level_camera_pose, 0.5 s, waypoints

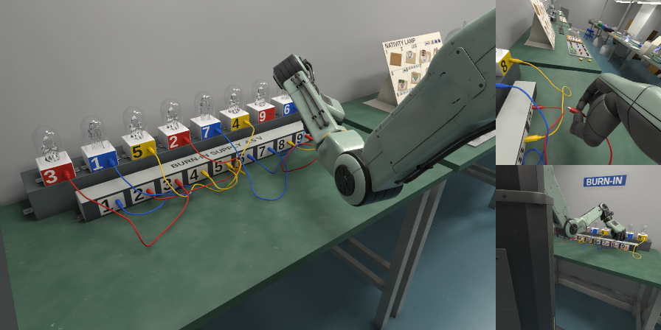R 215 453 955, -4 95 31, 99 0 13, 0, tips 22 43 128, 25 66 130, 8 54 75, -13 52 67. Base. Camera 554, 0 51 86, 100 0 0
R554613489496595531599500513000t500500500i500500500m500500500r500500500 B500500500

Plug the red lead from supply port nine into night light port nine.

R533611503484596525584500554000t503518490i503485489m500500499
